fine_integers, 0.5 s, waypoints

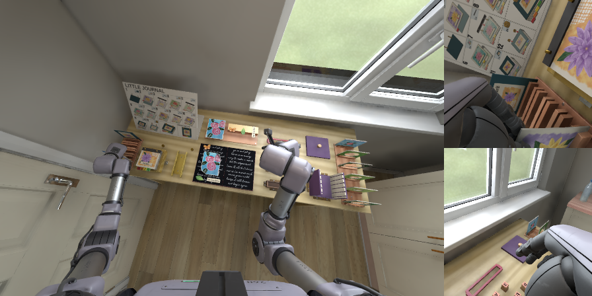R 455 -232 1152, 42 8 -90, 18 -98 0, 96, tips 15 -12 123, 26 105 124, 5 106 125, -16 106 122, -40 102 103. L 489 587 920, 6 57 -82, -97 21 8, 0, tips 15 -38 125, 21 -53 126, 5 -53 126, -11 -40 66, -27 -37 59. Base. Camera 216 0 1722, 37 0 -93, 1 -100 0
45523,-23210,115178,-30129,-2748,-6782,9600,1501,-1204,12307,2592,10542,12444,500,10633,12532,-1610,10618,12174,-3972,10202,10319,48886,58731,91959,-16346,20911,6082,0,1486,-3793,12481,2088,-5278,12617,500,-5266,12570,-1130,-4018,6644,-2696,-3723,5948,0,0,0

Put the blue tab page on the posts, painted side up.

45519,-23203,115176,-30126,-2750,-6779,9600,1499,-1201,12307,2591,10539,12445,500,10631,12533,-1610,10615,12175,-3972,10200,10320,49012,58579,94704,-16350,20914,6086,0,1783,-5936,11520,1984,-4111,12059,500,-4439,12003,-1135,-4022,6135,-2696,-3723,5648,4,10,-2
